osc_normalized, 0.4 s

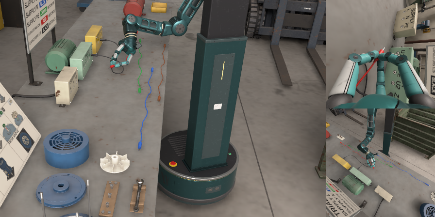R -33 534 64, -45 71 -54, 46 71 54, 3, tips 0 -14 152, 2 1 148, -11 7 152. Base. Camera -1762 945 815, 81 -32 -49, -34 -94 5

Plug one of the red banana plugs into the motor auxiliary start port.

[0.018, 0.113, 0.020, -0.104, 0.015, -0.432, 1.00, 0.000, 0.000, 0.000, 0.000, 0.000, 0.000, 0.000, 0.000, 0.000, 0.000, 0.000, 0.000]
